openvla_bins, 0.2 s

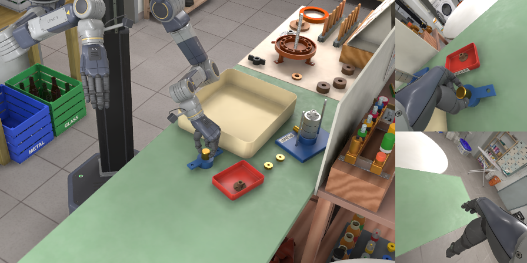R -269 -112 1491, -5 77 64, 21 63 -75, 96, tips 15 -12 123, 21 106 124, 4 106 125, -13 107 122, -28 104 102. L 27 73 1825, -5 77 64, -86 -36 37, 13, tips 15 -28 124, 15 -67 125, 7 -44 72, -10 -40 64, -21 -39 58. Base. Camera 1268, 5 -77 -64

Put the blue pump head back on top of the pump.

128 128 128 128 128 128 255 128 128 128 128 128 128 128 128 128 128 128 128 128 128 128 128 127 127 128 128 128 0 128 125 127 129 130 127 128 128 127 128 128 127 128 128 127 128 128 128
